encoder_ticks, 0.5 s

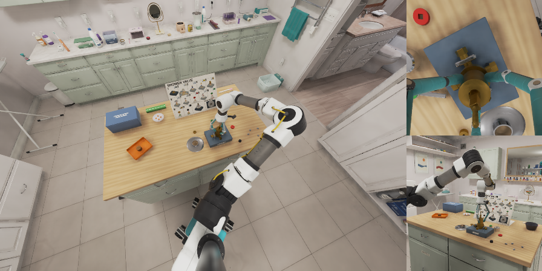R joints 34 130 -60 103 -59 64 71, 250 -618 984, 0 1 -100, 8 100 1, 39, tips 0 -25 198, 23 11 199, -21 16 199. Torso joints 327. Base. Head -59 58. Camera 55 -70 1838, 27 -45 -85, -85 -52 0
2432,3527,1366,3222,1379,2780,2852,39,0,-25,198,23,11,199,-21,16,199,327,0,0,2048,1380,2709

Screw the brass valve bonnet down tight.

2432,3564,1408,3208,1415,2837,2846,53,0,-36,199,31,17,199,-30,20,199,327,0,0,2048,1380,2709
